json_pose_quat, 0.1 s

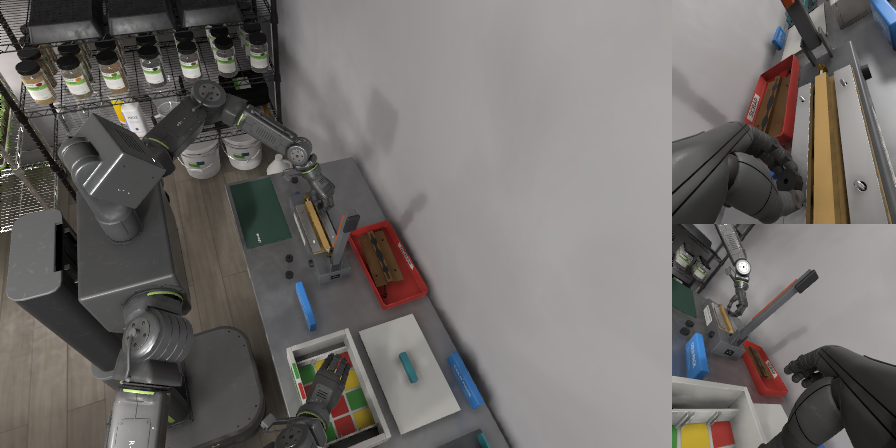R 364 -341 1042, 31 33 -89, 61 65 45, 81, tips 13 -11 103, 18 89 104, 3 89 105, -11 90 102, -24 88 86. L 550 209 934, 0 2 -100, -56 83 1, 16, tips 13 -25 104, 21 -53 105, 6 -54 106, -8 -35 47, -18 -36 43. Base. Camera 233 -575 1978, 26 54 -80, 93 -35 7
{"right": {"position": [0.364, -0.341, 1.042], "rotation": [0.084, 0.356, 0.905, 0.216], "gripper": 0.081, "thumb": [0.013, -0.011, 0.103], "index": [0.018, 0.089, 0.104], "middle": [0.003, 0.089, 0.105], "ring": [-0.011, 0.090, 0.102], "little": [-0.024, 0.088, 0.086]}, "left": {"position": [0.550, 0.209, 0.934], "rotation": [0.003, -0.295, 0.956, 0.007], "gripper": 0.016, "thumb": [0.013, -0.025, 0.104], "index": [0.021, -0.053, 0.105], "middle": [0.006, -0.054, 0.106], "ring": [-0.008, -0.035, 0.047], "little": [-0.018, -0.036, 0.043]}, "base": [0.000, 0.000, 0.000]}

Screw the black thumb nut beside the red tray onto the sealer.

{"right": {"position": [0.365, -0.340, 1.042], "thumb": [0.013, -0.010, 0.104], "little": [-0.023, 0.088, 0.086]}, "left": {"position": [0.551, 0.211, 0.934], "rotation": [0.000, -0.020, 1.000, 0.006], "gripper": 0.002, "thumb": [0.014, -0.046, 0.097], "index": [0.018, -0.041, 0.101], "middle": [0.005, -0.041, 0.100]}}
